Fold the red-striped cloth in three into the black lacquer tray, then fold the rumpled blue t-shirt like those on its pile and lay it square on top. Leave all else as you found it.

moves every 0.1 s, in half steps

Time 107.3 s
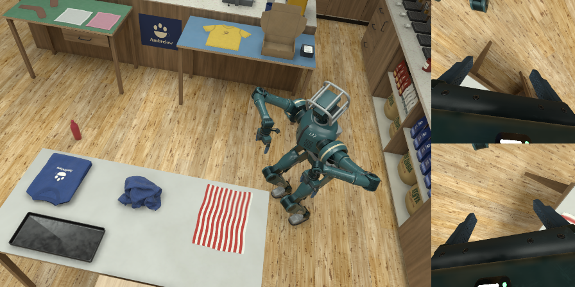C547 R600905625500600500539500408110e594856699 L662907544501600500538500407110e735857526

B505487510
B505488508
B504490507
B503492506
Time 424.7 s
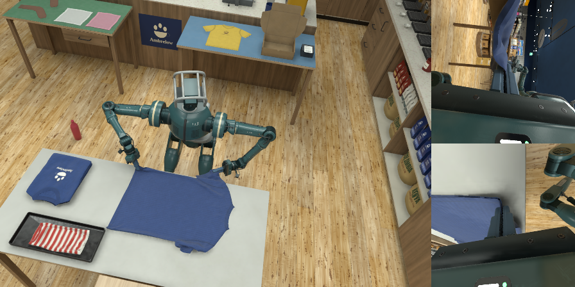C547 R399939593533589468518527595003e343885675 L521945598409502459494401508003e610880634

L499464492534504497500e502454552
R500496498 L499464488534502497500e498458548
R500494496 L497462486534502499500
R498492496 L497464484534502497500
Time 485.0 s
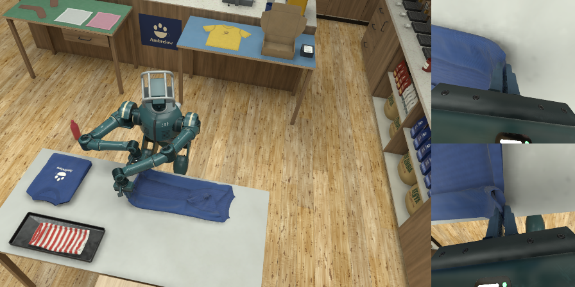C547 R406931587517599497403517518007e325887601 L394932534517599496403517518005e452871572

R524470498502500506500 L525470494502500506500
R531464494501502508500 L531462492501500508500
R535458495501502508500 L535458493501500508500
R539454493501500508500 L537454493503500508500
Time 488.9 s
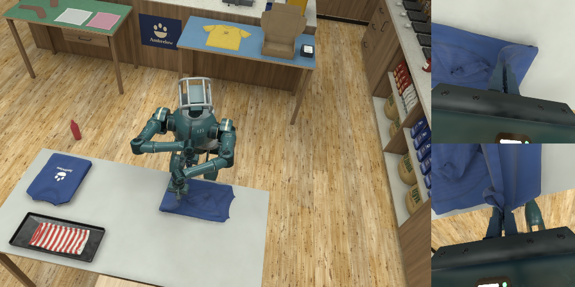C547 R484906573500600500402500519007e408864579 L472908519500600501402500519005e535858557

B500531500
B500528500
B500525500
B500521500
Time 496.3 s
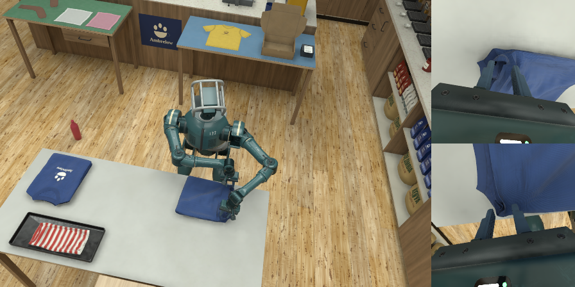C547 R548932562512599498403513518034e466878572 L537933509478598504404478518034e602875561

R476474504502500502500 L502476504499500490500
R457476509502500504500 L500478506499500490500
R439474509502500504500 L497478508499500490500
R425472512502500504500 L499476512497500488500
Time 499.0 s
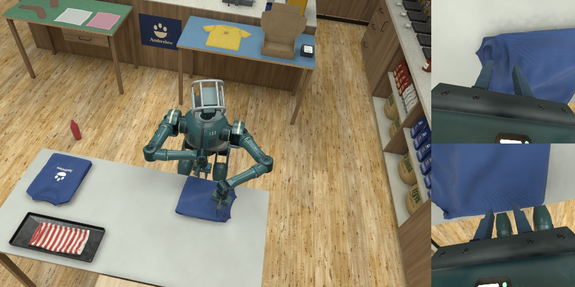C547 R503921568505600499402505519037e426872574 L530923516500600500412500548038e593867558

R480510500500500502497 L480512504500530500500
R480512500502500502500 L478512504498532500500
R480514500502500502500 L478512504498530500500
R480514500500500502500 L478514504500530500500
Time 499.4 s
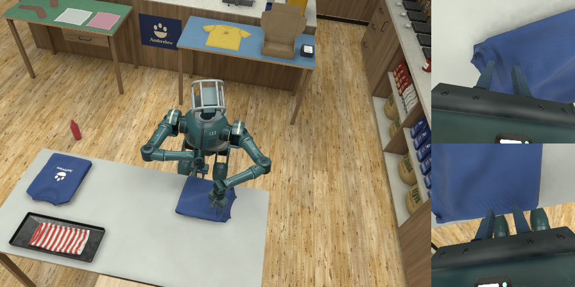C547 R499923568503600500402503519034e422874575 L526926517500600499424501565035e590868556

R482514501500500504500 L478514504500530500500
R480514500 L478514504500530500500
R482514501 L480516502500528500497
R484514501500500502497 L482516503500526500500
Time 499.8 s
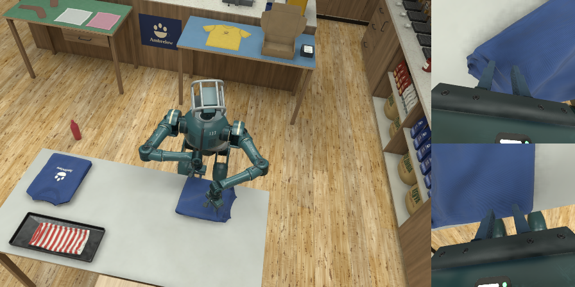C547 R495926569502600500402502519034e419875576 L521929517500600500440500580032e587870555

R484516501 L484516503500524500500
R486516501502500502500 L486514503500522500500
R488516501 L488514503500518500500
R490516499 L490516501500514500500
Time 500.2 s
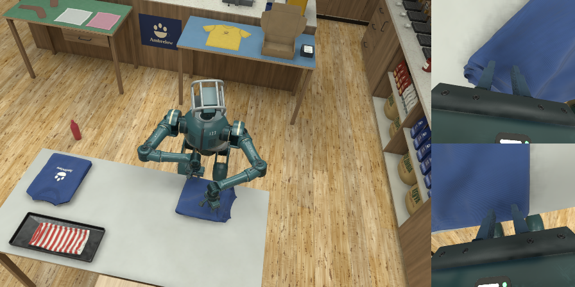C547 R491930569500600501402500519031e417877577 L518932518500600500455500589032e584872554

R494516500 L494516502500510500500
R496518500 L496516500
R498520502 L500516500500502500500
R500524500 L502518500e500502500
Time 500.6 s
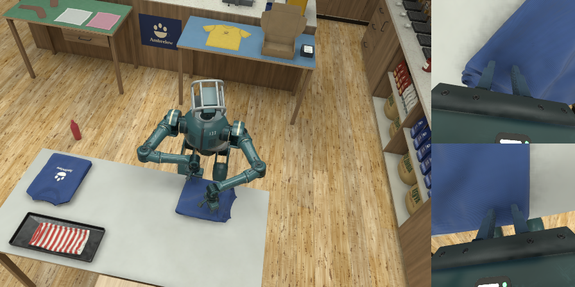C547 R491933569500600501402500519031e416879577 L517936518500600500459500591032e584873553

R500528500 L504520500e502502500
R500532500 L504522498
R500532500 L506522498
R502528500500500500497 L506520498500500500497
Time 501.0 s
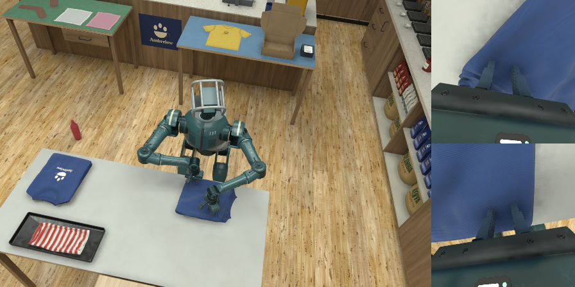C547 R491941569500600501402500519031e416883577 L518941518500600500459500591032e584875553

R500522500 L504514498500500502508
R500516500 L502510498
hold
L500502500
hold
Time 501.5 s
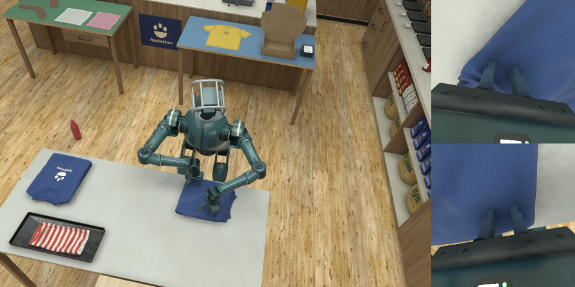C547 R491942569500600501402500519028e416884577 L519942518499600500459500591030e585876553

R500508500500500500503
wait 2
R498506500
L502500498
L506500498
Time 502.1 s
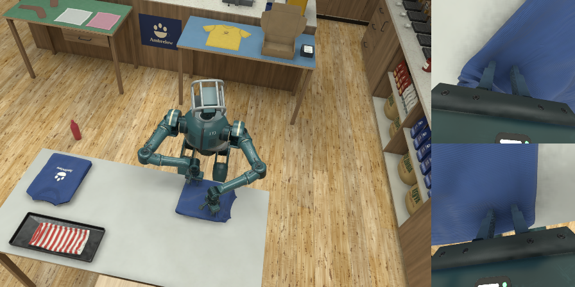C547 R491942569500600501402500519031e416884577 L519942518499600500459500591030e585876553

L510502497
L514502497
L516502495
L521500494
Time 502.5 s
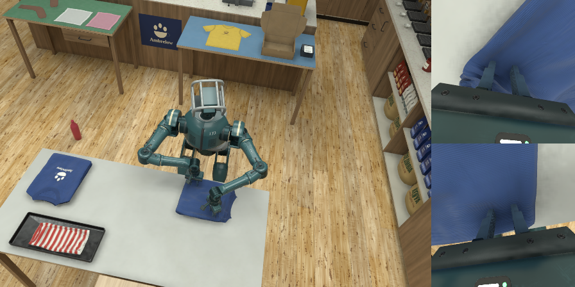C547 R491942569500600501402500519031e416884577 L521943517499600500459500591030e587876554

L523500494
L523502494
L525502494
L525502494
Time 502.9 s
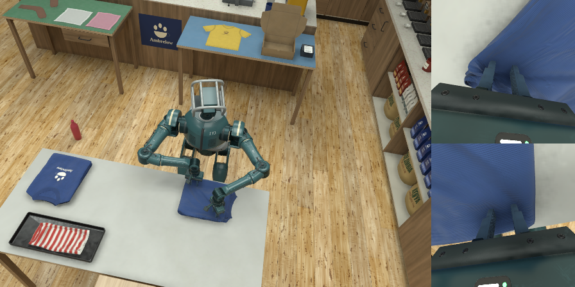C547 R491942569500600501402500519031e416884577 L526943516499600500459500591030e590876555

L523500494
L521500494
L518502495
L516502495
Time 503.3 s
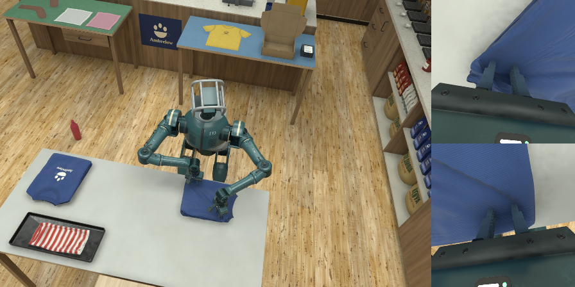C547 R491942569500600500402500519031e416884577 L531943515499600500459500591030e593876557

L512502497
L508500497
hold
hold
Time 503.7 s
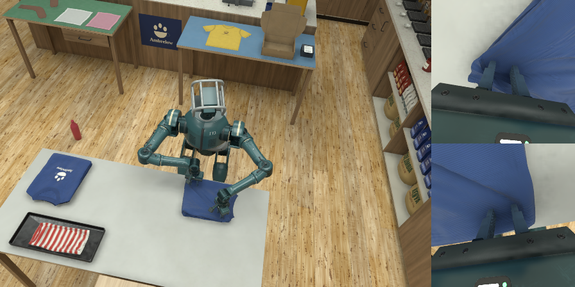C547 R491942569500600500402500519031e416884577 L533943515499600500459500591029e595876557

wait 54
L500504498
L500506498
R498506500 L500508498
R498504500 L500508498
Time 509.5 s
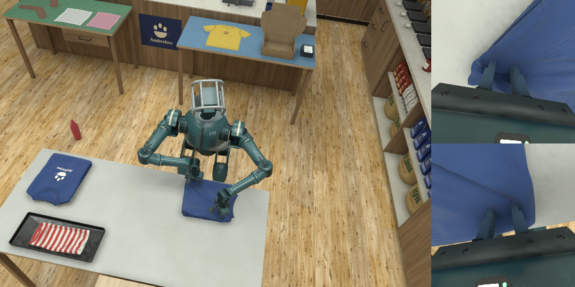C547 R491942569500600500402500519031e416884577 L533943515499600500459500591029e594877557

L498506500
R500506500500500502497 L494504500
L490504499
R498504500500500500500 L484504501
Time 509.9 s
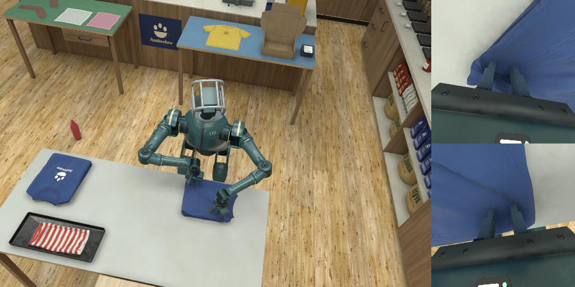C547 R491942569500600500402500518028e417884577 L531944515500600500459500591029e594877557

L480504502
L478504502
L476502502
R500506500500500500503 L476502502
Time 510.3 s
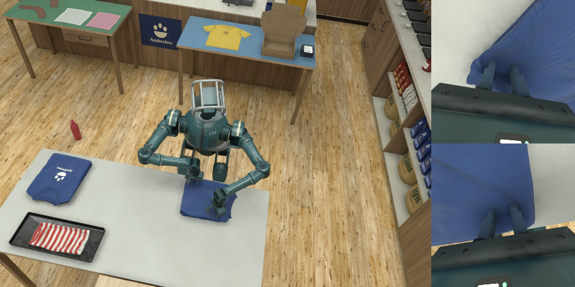C547 R491942569500600500402500518028e416884577 L527943515500600500459500591030e591877555

L478504502
L480504502
L484504501
L490504501
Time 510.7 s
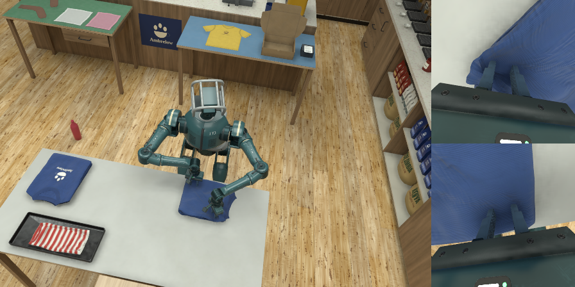C547 R491942569500600500402500518031e416884577 L524944515500600500459500591030e588877554

hold
hold
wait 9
R492504493500498500500 L494502500500498500500
R485504487500494500500 L494502498500494500500
